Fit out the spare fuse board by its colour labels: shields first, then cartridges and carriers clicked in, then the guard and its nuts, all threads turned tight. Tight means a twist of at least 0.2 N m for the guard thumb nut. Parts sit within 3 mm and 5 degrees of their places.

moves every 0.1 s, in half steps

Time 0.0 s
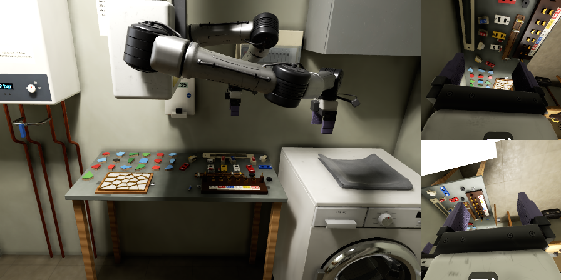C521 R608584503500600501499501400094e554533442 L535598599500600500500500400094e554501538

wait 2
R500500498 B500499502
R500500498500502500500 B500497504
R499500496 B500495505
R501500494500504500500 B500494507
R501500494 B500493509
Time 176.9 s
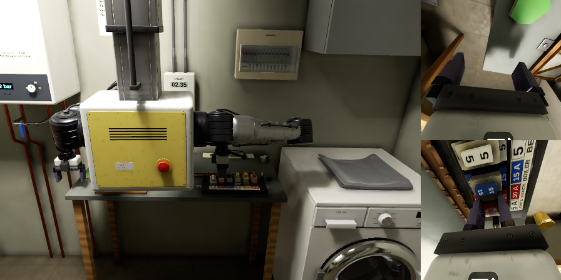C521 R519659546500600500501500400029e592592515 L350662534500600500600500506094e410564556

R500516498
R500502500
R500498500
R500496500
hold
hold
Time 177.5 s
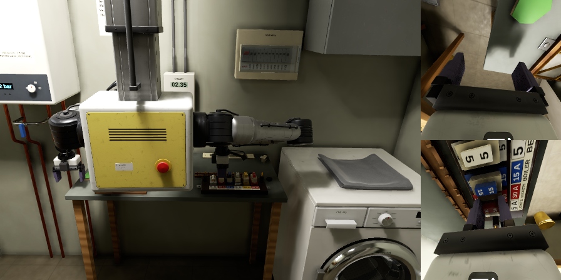C521 R519659546500600500501500400029e592592515 L350661533500600500600500506094e410564556

hold
R500496500500500500510
R500496500500500500509
hold
hold
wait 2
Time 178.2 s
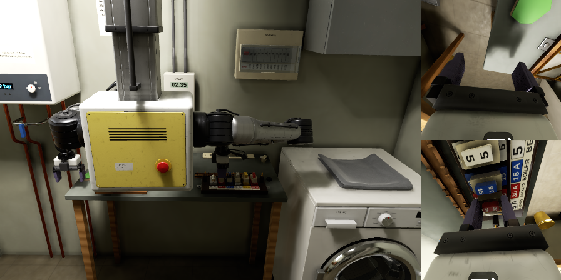C521 R519658546500600500501500400038e592592515 L350661533500600500600500506094e410564556

R503488504
R508466509500502500500
R525462526500506500518
R551478555500510500500
R570494576500514500500
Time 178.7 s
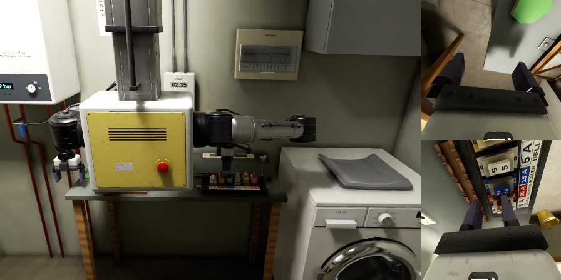C521 R525652552500600500497500400038e594589513 L350661533500600500600500506094e410564556

R577500583500516500500
R577500583500516500500e502484500
R577500583500516500500
R575500583500516498500
R575502581500516498500
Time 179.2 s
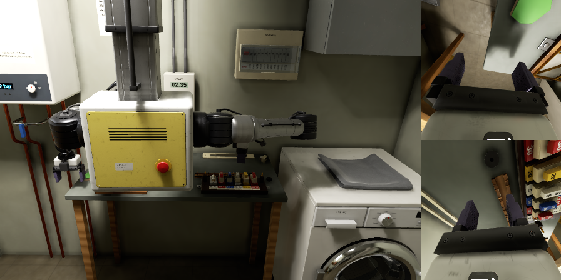C521 R545652574500600499482499402056e595586513 L350661533500600500600500506094e410564556

R575500583502516500500
R575500583502516500500
R575502583500516500500
R575506581500516500500
R575510581502516498500
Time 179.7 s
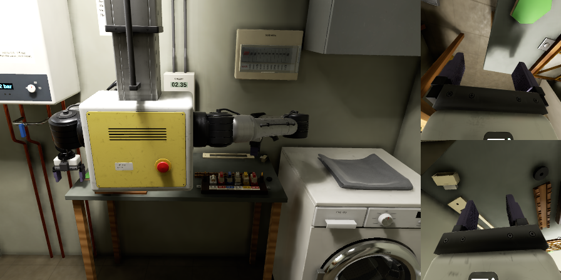C521 R568653599499600500466499406056e590588521 L350661533500600500600500506094e410564556

R573518582502516498500
R565528575500514498500
R555540565500512500500
R539548545502508498500
R521550523502504498500
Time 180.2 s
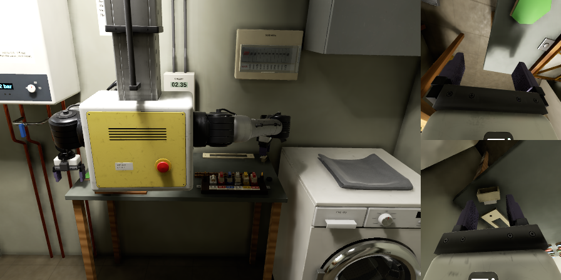C521 R582662616500600500456500410056e576594536 L350661533500600500600500506094e410564556

R505538507
R500520500
hold
hold
R498516500500502500500
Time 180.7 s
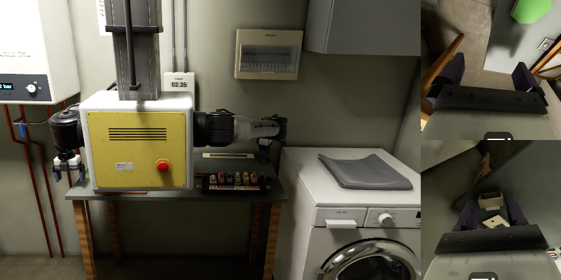C521 R583665616500600500456500410056e574596538 L350661533500600500600500506094e410564556

R498530500
R496530499
R498522500
R500512502
hold
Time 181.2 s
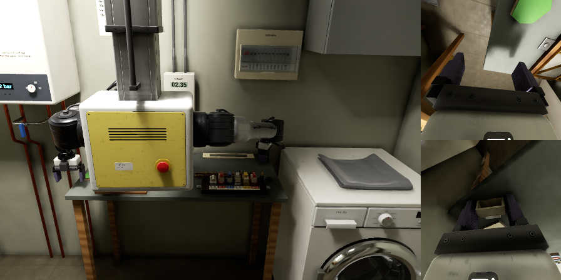C521 R582671616500600500455500411056e571599539 L350661533500600500600500506094e410564556

hold
R500500498500500500480
hold
hold
hold
hold
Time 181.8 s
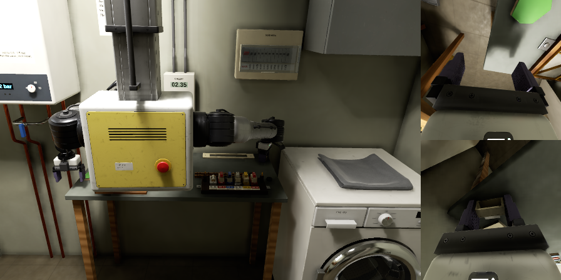C521 R582671616500600500455500411049e571599539 L350661533500600500600500506094e410564556

hold
R500496500
R493482495500498500500
R482470489500494500500
R456476474500484500500
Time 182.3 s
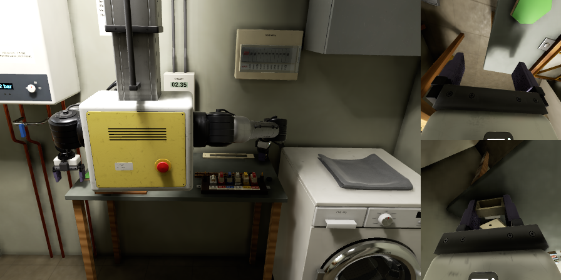C521 R580668615500600500457500410046e574597537 L350661533500600500600500506094e410564556

R431492458500476500500
R417502451498472500500
R415502449498472500500e525488473
R415500451500472502500e521488480
R417500451500472502500
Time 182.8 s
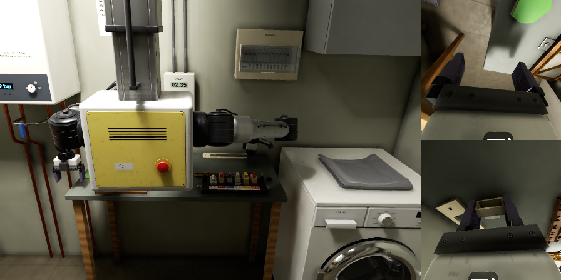C521 R560667603500600501480501402046e583594529 L350661533500600500600500506094e410564556

R417500451498472500500
R422502454498474500500
R443510466498480500500
R465518478500486500500
R484514491
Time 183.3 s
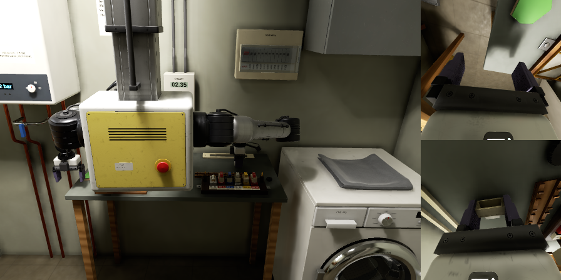C521 R543669592500600500500500400046e584595527 L350661533500600500600500506094e410564556

hold
hold
hold
R500508500
R500514500500500500510
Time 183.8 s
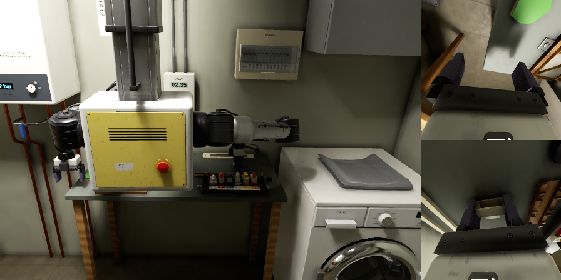C521 R542670592500600500501500400046e584595527 L350661533500600500600500506094e410564556

R500512500
R500504500
hold
hold
hold
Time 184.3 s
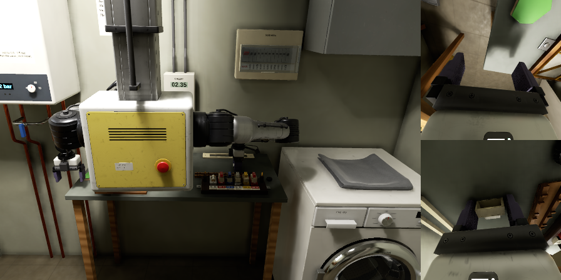C521 R542671592500600500501500400056e583596528 L350661533500600500600500506094e410564556

R500498500500500500514
R500488500500500492500
R498476500501500482500
R496474501499500472500
R496476501499500464500
